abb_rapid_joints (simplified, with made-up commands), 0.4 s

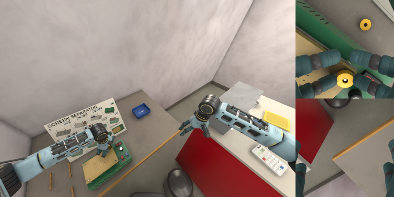R joints 47 61 -56 116 70 -94 -42, 418 -258 255, 0 0 -100, 0 100 0, 112, tips 19 -66 131, 19 66 131, -19 66 131, -19 -66 131. L joints 26 54 -58 106 46 -80 -148, 388 263 95, 2 9 -100, 96 -27 0, 9, tips 18 13 107, 19 -12 106, -19 -17 109, -19 18 109. Torso joints 920. Base. Head 0 43. Camera 137 -1 775, 73 0 -68, 0 -100 0
T_ROB_R: MoveAbsJ [46.7,61.2,-55.7,116.0,70.3,-93.8,-42.1], v10, fine, tool0;
T_ROB_R: g_MoveTo 111.7;
T_ROB_R: Set_thumb [18.6,-65.9,131.1];
T_ROB_R: Set_index [18.6,65.8,131.2];
T_ROB_R: Set_middle [-18.6,65.8,131.2];
T_ROB_R: Set_ring [-18.6,-65.8,131.2];
T_ROB_L: MoveAbsJ [26.0,53.5,-58.3,106.0,46.1,-79.8,-148.2], v10, fine, tool0;
T_ROB_L: g_MoveTo 8.6;
T_ROB_L: Set_thumb [18.4,13.0,107.1];
T_ROB_L: Set_index [18.6,-11.9,106.2];
T_ROB_L: Set_middle [-18.6,-16.9,109.0];
T_ROB_L: Set_ring [-18.6,17.9,109.1];
Set_torso [919.9];
Set_base [0.0,0.0,0.0];
Set_head [0.0,43.0];

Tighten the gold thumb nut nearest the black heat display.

T_ROB_R: MoveAbsJ [46.7,61.2,-55.7,115.9,70.3,-93.8,-42.2], v10, fine, tool0;
T_ROB_R: Set_thumb [18.6,-65.8,131.2];
T_ROB_R: Set_index [18.6,65.7,131.2];
T_ROB_R: Set_middle [-18.6,65.7,131.2];
T_ROB_R: Set_ring [-18.6,-65.7,131.2];
T_ROB_L: MoveAbsJ [26.0,53.6,-58.3,106.1,46.1,-79.7,-148.2], v10, fine, tool0;
T_ROB_L: g_MoveTo 27.9;
T_ROB_L: Set_thumb [18.4,22.4,109.3];
T_ROB_L: Set_index [18.6,-22.2,109.3];
T_ROB_L: Set_middle [-18.6,-22.3,108.9];
T_ROB_L: Set_ring [-18.6,22.3,109.2];
Set_base [0.0,-0.2,0.0];
